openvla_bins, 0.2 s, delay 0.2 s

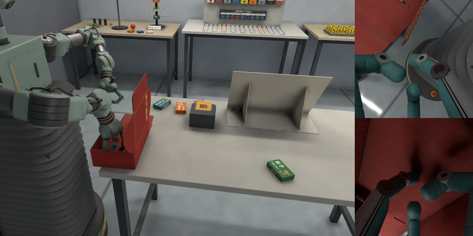R -235 126 1113, 21 78 59, -97 11 21, 9, tips 0 0 146, 16 9 108, -16 9 109. L -330 -47 1316, 14 97 -18, -46 -9 -88, 10, tips 0 0 147, 16 -10 108, -17 -10 109. Base. Camera 1469, 1 -86 -50

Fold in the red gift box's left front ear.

128 128 128 128 128 128 34 128 128 128 128 128 128 128 128 128 136 136 121 129 130 128 18 128 128 128 128 128 128 128 128 128 128 128 128
